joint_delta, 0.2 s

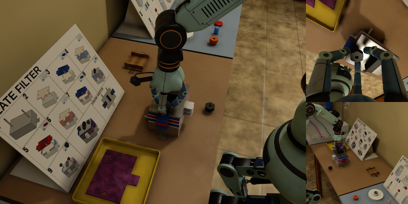R joints -20 6 115 -6 48 104, 368 131 126, 1 0 -100, 16 -99 0, 38, tips 0 -27 146, 25 12 146, -21 15 146. Torso joints 146. Camera 176 647 707, 29 -63 -72, -91 -42 0

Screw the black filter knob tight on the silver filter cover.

R500500500500500501511t500495500i504503500m494502500
